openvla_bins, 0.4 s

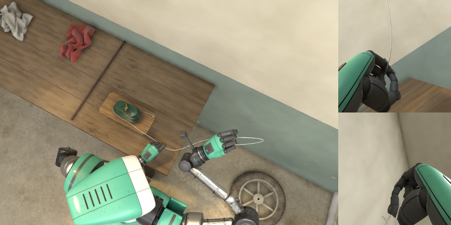R 248 73 1168, 92 -33 19, 6 -35 -93, 0, tips 17 40 106, 19 50 107, 6 45 63, -10 43 56, -22 42 51. L -25 183 1757, 62 -33 71, -43 62 66, 0, tips 17 -43 107, 20 -51 108, 7 -45 63, -10 -43 56, -22 -42 51. Base. Camera 1776, 3 -34 -94

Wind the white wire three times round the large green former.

130 125 146 128 128 128 0 128 128 128 128 128 128 128 128 128 128 128 128 128 128 128 179 124 136 122 127 141 0 128 128 128 128 128 128 128 128 128 128 128 128 128 128 128 128 128 128
